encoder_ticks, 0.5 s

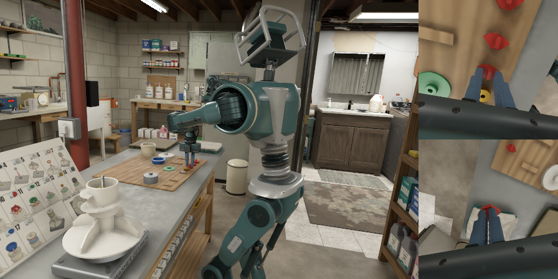R joints 93 48 -79 78 -91 103 -114, 536 -319 282, 1 -1 -100, 59 81 0, 5. L joints 73 -5 -96 58 -102 78 -6, 483 -72 35, -1 1 -100, -94 -33 0, 20. Torso joints 430. Base. Camera -439 1014 507, 58 -79 -22, -80 -60 5
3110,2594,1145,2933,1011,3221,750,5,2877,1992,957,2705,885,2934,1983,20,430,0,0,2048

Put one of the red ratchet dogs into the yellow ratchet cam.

3110,2594,1145,2932,1012,3221,750,0,2877,1992,957,2705,885,2933,1989,0,430,0,0,2048
